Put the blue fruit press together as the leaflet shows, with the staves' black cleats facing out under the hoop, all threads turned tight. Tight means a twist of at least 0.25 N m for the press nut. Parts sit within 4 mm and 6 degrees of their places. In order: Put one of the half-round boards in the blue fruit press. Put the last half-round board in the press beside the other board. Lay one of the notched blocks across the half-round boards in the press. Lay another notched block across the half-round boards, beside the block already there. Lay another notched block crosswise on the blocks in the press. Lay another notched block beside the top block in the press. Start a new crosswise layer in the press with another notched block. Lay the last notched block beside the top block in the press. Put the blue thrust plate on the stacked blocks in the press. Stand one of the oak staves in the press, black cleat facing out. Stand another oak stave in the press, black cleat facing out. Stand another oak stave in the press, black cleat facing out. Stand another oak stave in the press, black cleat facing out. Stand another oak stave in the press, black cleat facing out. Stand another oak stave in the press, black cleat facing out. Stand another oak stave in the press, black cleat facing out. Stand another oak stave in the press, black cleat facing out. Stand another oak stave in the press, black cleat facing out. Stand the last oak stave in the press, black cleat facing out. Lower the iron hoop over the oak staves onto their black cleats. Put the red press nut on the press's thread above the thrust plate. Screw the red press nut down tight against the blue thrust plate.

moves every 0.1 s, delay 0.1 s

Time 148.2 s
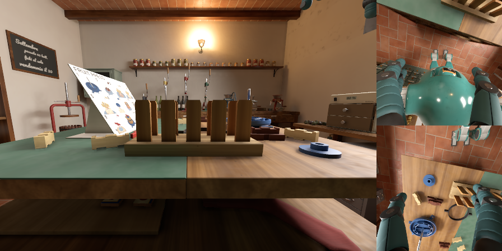C508 R570452321499600500403499476126t500425646i512574647m488574647e611416262 L478442277500600501597499523126t500575645i512426647m488426647e409410259 E486508

hold
R500497499e498495497 L500497499e501501504
R500490499501500500500e495484492 L500490499501500500500e502501510
R501481498e492472488 L500482498e504495511
R501474498501500500500e490465486 L501476497501500500500e505489509
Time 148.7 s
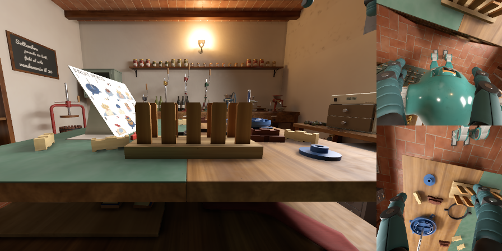C508 R570452321499600501403499476126t500425646i512574647m488574647e610416260 L478441276500600502597499523126t500575645i512426647m488426647e409413261 E486508

R501470498e488463486 L501472498501500501500e507485506
R500473498501500501500e488465488 L500473499e506484502
R500477499e490468489 L500477499e504483499
R501481499e491470491 L500482499500500500500e502484496
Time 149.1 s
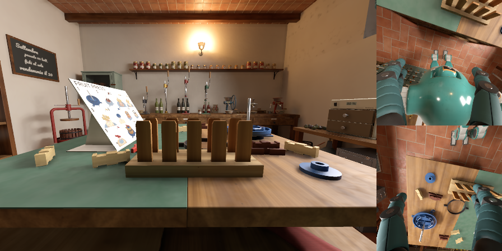C508 R571451318498600503403499476126t500425646i512574647m488574647e605411253 L478440274500600503597500523126t500575645i512426647m488426647e412418262 E486508

R501481499e492471492 L500481499501500500500e502484495
R500481500e495474496 L500480499e503484494
R500481501e498478500 L500481501e504485492
R500488503499500499500e498482503 L500487504498500500500e503487490
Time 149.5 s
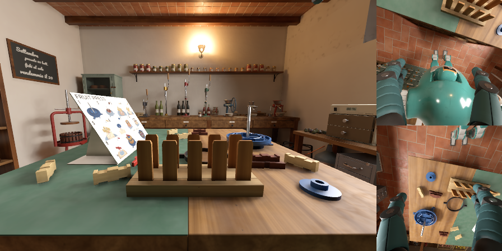C508 R571454317498600503403499476126t500425646i512574647m488574647e602411249 L479444272500600504597499523126t500575645i512426647m488426647e414423258 E486508

R499497505498500499500e496487505 L499495506e501492490
R499504505e497496506 L498503506498500499500e499499496
R499505503499500500500
R500503501
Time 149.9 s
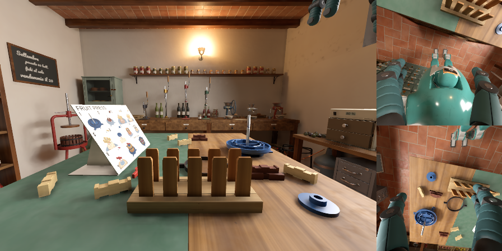C508 R571461318499600500403499476126t500425646i512574647m488574647e601414250 L478451274501600500597499523126t500575645i512426647m488426647e415428254 E486508

L501495498
hold
hold
R501498501
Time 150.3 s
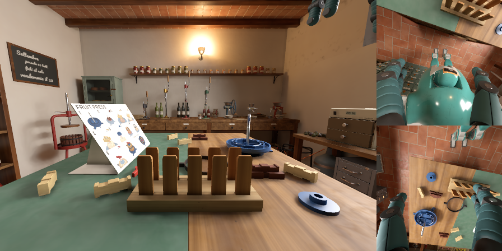C508 R571461318499600500403499476126t500425646i512574647m488574647e601414251 L478450274501600501597499523126t500575645i512426647m488426647e414428255 E486508

R504498502501501501500
R508497501502501503500
R512496501504501504500e512503492
R516495502505502505500e514503490
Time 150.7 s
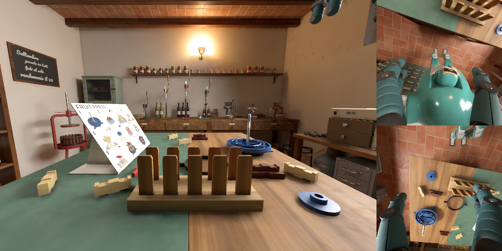C508 R574460319496600503403496477126t500425646i512574647m488574647e604415249 L478450274501600501597499523126t500575645i512426647m488426647e414428255 E486508

R518495503505502507500e516505490
R520496504505502508500e519508490
R522499504506502508500e521511490
R523499505507502509500e524514489
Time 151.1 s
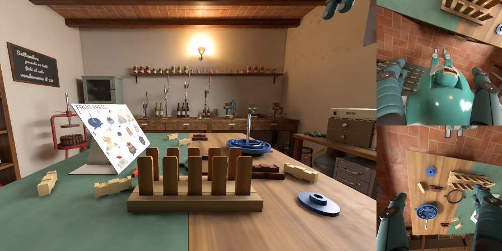C508 R581459320486598510403488480126t500425646i512574647m488574647e610417246 L478450274501600501597499523126t500575645i512426647m488426647e414428254 E486508

R524502506507502511500e525517491
R523504508507501512500e525520492
R521509509507500512500e525523495
R518512511507500512500e525527497
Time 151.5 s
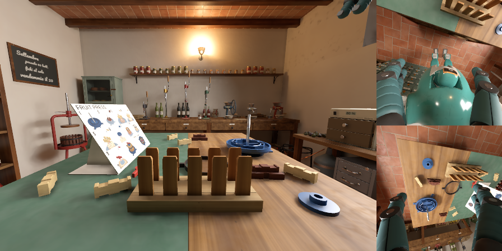C508 R591460324470593521406474480126t500425646i512574647m488574647e620425242 L478450274501600501597499523126t500575645i512426647m488426647e414428254 E486508

R513514514507499513500e523529500
R507519516507498513500e521532505 L500500500
R500521518507496513500e518533509
R491523521506495513500e514534514
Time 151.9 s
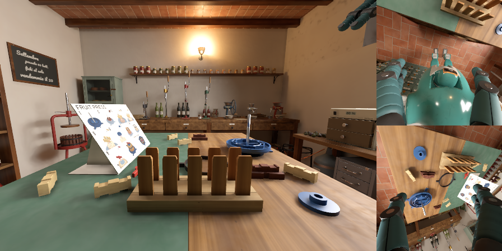C508 R595466330452583529413458474126t500425646i512574647m488574647e631437242 L478450274501600501597499523126t500575645i512426647m488426647e414428254 E486508

R483523523506494513500e510533519
R474523524506492512500e506532523
R465522524506491511500e501530527
R456519523506490509500e496527531
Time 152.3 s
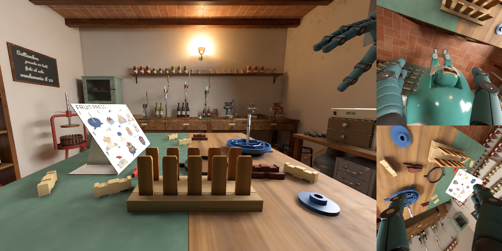C508 R586476340434569529426446461126t500425646i512574647m488574647e635452250 L478450274501600501597499523126t500575645i512426647m488426647e414428254 E486508

R452516520506488506500e491521532 Le500499499
R452515516507485502500e486516534
R458515510508482497500e483511534
R468511505509480491500e482504529
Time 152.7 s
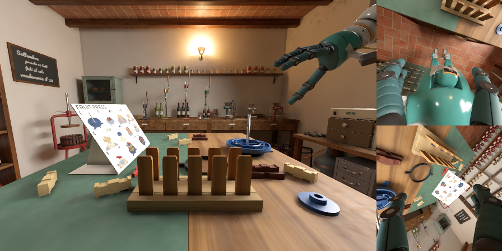C508 R565483348424562521440446442126t500425646i512574647m488574647e631462265 L478450274501600501597499523126t500575645i512426647m488426647e414428254 E486508

R475511502509478486500e479499528
R480510501510477484500e478495526
R484506500510477484500e478491523
R486504500508478484500e477489521
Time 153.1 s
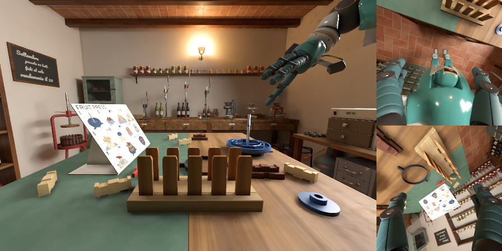C508 R555488349434575507455468417126t500425646i512574647m488574647e623463277 L478450273501600501597499523126t500575645i512426647m488426647e415427254 E486508

R488500501507479484500e476487519
R490497501507480484500e476485517
R492495500507482484500e478485514
R494492500506484485500e480485511
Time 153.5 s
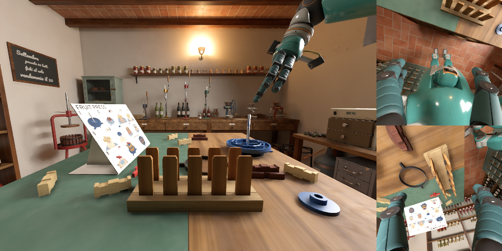C508 R550488349453588498478486403126t500425646i512574647m488574647e613457285 L478450274501600501597499523126t500575645i512426647m488426647e414428254 E486508

R496491501505486487500e481485509
R497491501504488488500e483486506
R498489501504490490500e485487505
R499492500503492491500e487490505
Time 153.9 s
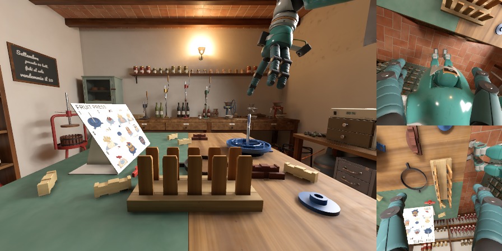C508 R549485349472596498496496400126t500425646i512574647m488574647e604451289 L478450273501600501597499523126t500575645i512426647m488426647e414427254 E486508

R500493500502494493500e490491503
R499494500501495495500
R500496500501497496500
R500498500
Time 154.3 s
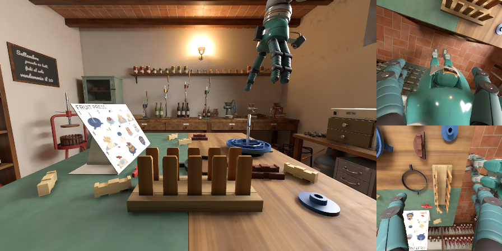C508 R549482349481598498505499400126t500425646i512574647m488574647e600447291 L478450274501600501597499523126t500575645i512426647m488426647e414428254 E486508

hold
hold
hold
B503498501
B511492505
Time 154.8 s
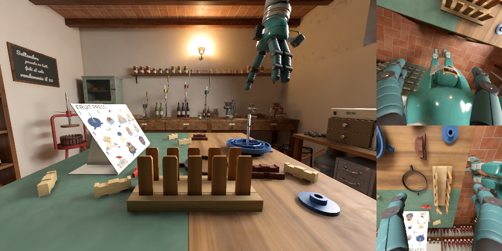C508 R549482349483598498505499400126t500425646i512574647m488574647e599446291 L478450274501600501597499523126t500575645i512426647m488426647e414428254 E486508

B523484510
B534477515
B540473518
B541473518
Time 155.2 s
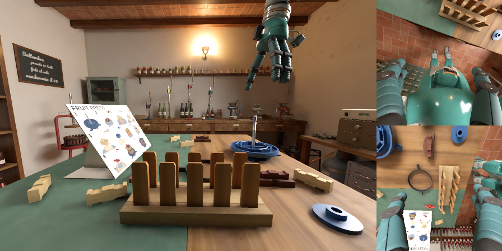C508 R549482349483598499505500400126t500425646i512574647m488574647e599447288 L478450274501600501597499523126t500575645i512426647m488426647e414428253 E486508

B536476516
B528481513
B516489508
hold
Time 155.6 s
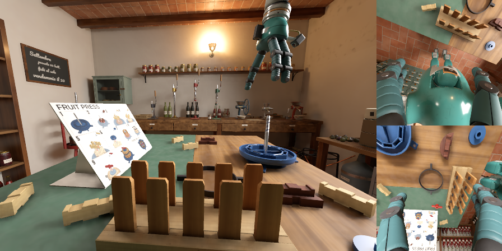C508 R549482349482598498505499400126t500425646i512574647m488574647e599446290 L479450274500600501597499523126t500575645i512426647m488426647e414427253 E486508

hold
hold
hold
hold
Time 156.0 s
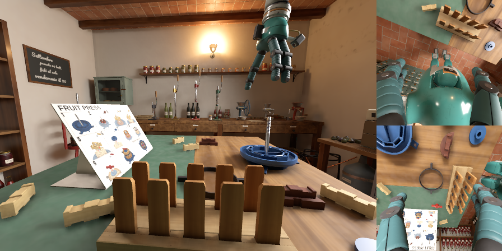C508 R549481349482598499505500400126t500425646i512574647m488574647e599446291 L478450273501600501597499523126t500575645i512426647m488426647e415428255 E486508

hold
hold
hold
hold
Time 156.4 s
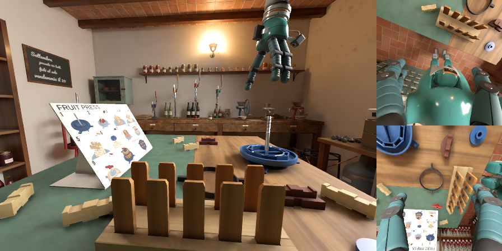C508 R549482349482598498505499400126t500425646i512574647m488574647e599446291 L478450274501600501597499523126t500575645i512426647m488426647e414428254 E486508

hold
R500505502 L500503502
R499515502498500500500e502517509 L499511504498500500500e498513511
R499525503e505533516 L498521506e496524520
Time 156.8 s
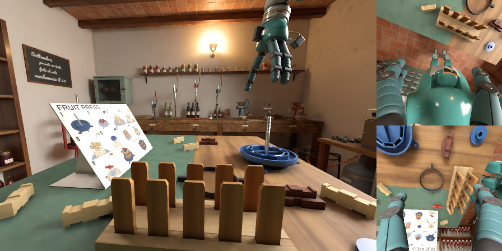C508 R549483350482598498505499400126t500425646i512574647m488574647e599448292 L478451274501600500597499523126t500575645i512426647m488426647e414428256 E486508

R500532503498500499500e508540517 L499529506498500500500e494528522
R500523501e510536512 L501524501e495522515
R500519498e508535510 L501520496501500500500e497521512
R500515497e506533509 L501517495e498520510
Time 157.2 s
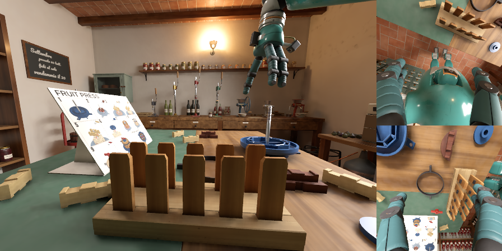C508 R549484351483598496505496400126t500425646i512574647m488574647e602450298 L478451276501600498597500523126t500575645i512426647m488426647e412426263 E486508

R500512498501500501500e504530507 L501515496501500500500e500517507
R500511499501500501500e503529507 L501514497501500500500e501516505
R501506498501500500500e500527507 L501510496501500500500e503514503
R501498498502500500500e499516506 L501502496501500501500
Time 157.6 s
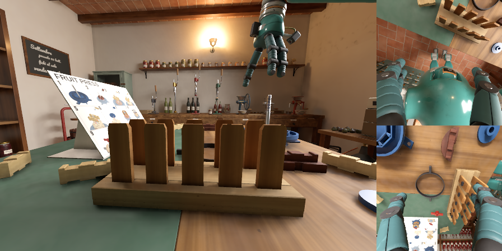C508 R549477352482598497505498400126t500425646i512574647m488574647e604451303 L478445276501600500597499523126t500575645i512426647m488426647e411422268 E486508

R500496498
hold
L499503501
hold
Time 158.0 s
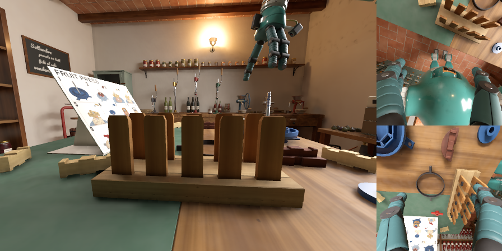C508 R549474351482598499505500400126t500425646i512574647m488574647e603453304 L478443276500600501597500523126t500575645i512426647m488426647e412421268 E486508

R501502500499499500500t500505500i500495500m500495500 L498502502500499500500t500495500i500505500m500505500
R504507498499493501500e505499496 L493507505500496499500e490501495
R508515496500486502500e511500492 L485514511499491499500t500495500i500505500m500505500e481500488
R514526493499475503500t500504500i500496500m500496500e516507490 L474523518498485499500t500497501i500502501m500502501e471499478
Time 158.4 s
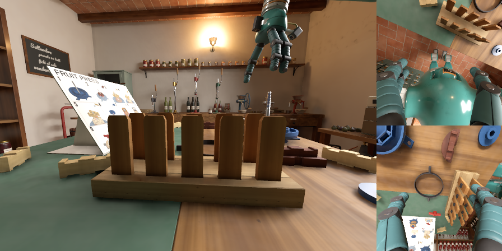C508 R550476351482598497512499401122t500430646i512569647m488569647e604454304 L476445277501600501596499527123t500571646i512431647m488431647e410421267 E486508

R519538491498465504500t500502500i500501500m500501500e517514490 L465531525497479499500t500487503i500510502m500510502e466504476
R524546488497456505500t500509503i500493502m500493502 L459535529497476499500t500497501i500503501m500503501e466514482
R526549487496451505500t500501500i500498500m500498500 L456538531497474499500t500491502i500508501m500508501
R525549487495453505500t500508502i500493502m500493502 L454540532497473498500t500505498i500496499m500496499
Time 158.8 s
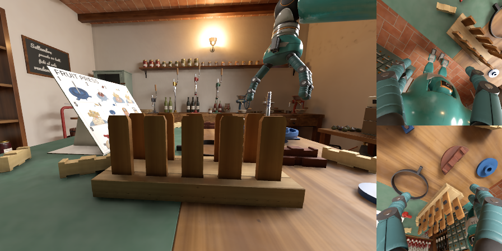C508 R559493346481597483564499423114t500435647i512566648m488566648e611458299 L460459289503600497582499557109t500563648i512437648m488437648e397424259 E486508

R522542489495458504500t500517502i500486502m500486502 L455539532498473498500t500505498i500496498m500496498
R518534490496465502500t500502500i500499500m500499500 L455539531498473498500
R514527492497473501500t500507500i500494500m500494500 L455539531498474498500i500497499m500497499
R509519495497482500500t500488497i500509497m500509497 L454540531499474497500
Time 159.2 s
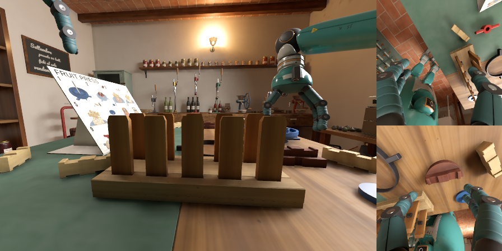C508 R568510341491594469596500471097t500444648i512558649m488558649e614466298 L440476303509599495553500585117t500568646i512434647m488434647e385435254 E486508

R505512498498489500500 L455539531499473497500e486517490
R502505499500494500500 L455539531499473498500t500501500
R501502499500498500500 L455539531500473498500
L455539531501473497500
